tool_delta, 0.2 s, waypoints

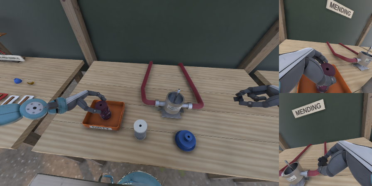R 397 318 248, -78 57 26, 32 0 95, 17, tips 15 24 124, 15 67 126, 7 45 64. L -184 410 279, 81 58 -8, -10 1 -99, 52, tips 17 -12 125, 22 -79 126, 4 -79 125. Base. Camera 514, 0 76 65, 100 0 0

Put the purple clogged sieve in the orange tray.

R500500500500500500485t500508498i501491498m500500500 L518501477498500501506t500503500i500496500m500495500 B500500500
